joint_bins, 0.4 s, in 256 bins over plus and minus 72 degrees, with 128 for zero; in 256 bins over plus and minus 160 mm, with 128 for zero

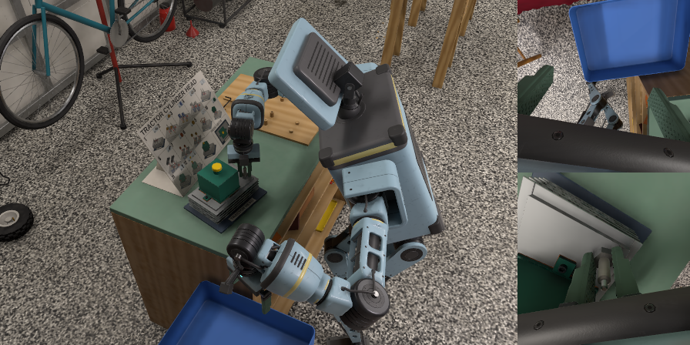R joints 105 28 -83 111 83 -96 167, 437 -83 101, 0 0 -100, -100 -9 0, 20. L joints 97 87 -47 107 97 -114 65, 374 511 257, 0 0 -100, 70 -72 0, 110. Torso joints 426. Base. Camera 277 1221 1399, 6 -71 -70, -100 -5 -4

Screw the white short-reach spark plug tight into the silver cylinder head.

128 128 128 128 128 128 116 81 128 128 128 128 128 128 128 255 128 128 128 128
